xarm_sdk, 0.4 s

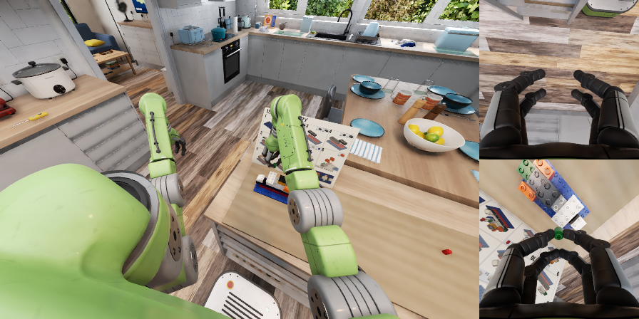R 571 121 162, 0 0 -100, -74 67 0, 9, tips 19 -13 146, 18 12 146, -18 4 145, -18 -5 145. L 405 529 145, 0 0 -100, -100 -4 0, 43, tips 18 30 146, 18 -29 146, -18 -30 146, -18 30 147. Base. Camera 103 40 684, 59 31 -75, 46 -89 0
right.set_servo_cartesian([571.4, 121.2, 161.9, 179.9, -0.1, -132.4])
right.set_gripper_position(59)
right.move_thumb(18.5, -12.5, 145.5)
right.move_index(18.4, 12.3, 145.8)
right.move_middle(-18.4, 4.3, 144.8)
right.move_ring(-18.4, -5.1, 145.1)
left.set_servo_cartesian([405.2, 529.3, 145.2, 179.9, -0.2, -87.5])
left.set_gripper_position(291)
left.move_thumb(18.3, 29.7, 146.4)
left.move_index(18.4, -29.4, 146.1)
left.move_middle(-18.4, -29.5, 146.2)
left.move_ring(-18.4, 29.7, 146.5)
base.move(0.0, 0.0, 0.0)

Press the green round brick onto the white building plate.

right.set_servo_cartesian([569.9, 122.9, 147.9, 179.8, -0.2, -132.4])
right.set_gripper_position(0)
right.move_thumb(18.5, 13.0, 131.3)
right.move_index(18.4, -24.4, 122.4)
right.move_middle(-18.4, -29.4, 120.1)
right.move_ring(-18.4, 28.5, 120.5)
left.set_servo_cartesian([405.5, 529.2, 145.6, 180.0, -0.2, -87.5])
left.set_gripper_position(293)
left.move_thumb(18.3, 29.9, 146.4)
left.move_index(18.4, -29.7, 146.1)
left.move_middle(-18.4, -28.8, 146.1)
left.move_ring(-18.4, 30.2, 146.4)
